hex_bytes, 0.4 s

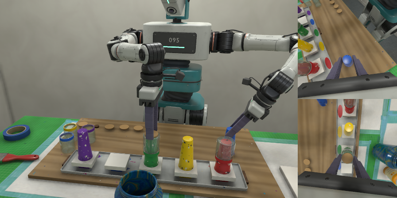R 10 380 662, 0 100 0, -24 0 -97, 48. L 323 451 781, -44 87 25, 48 -1 88, 43. Base. Camera 562, 0 37 93, 100 0 0

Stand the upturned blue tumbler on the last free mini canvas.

8018007C180080080087084F7F7783800800800BDD800800800
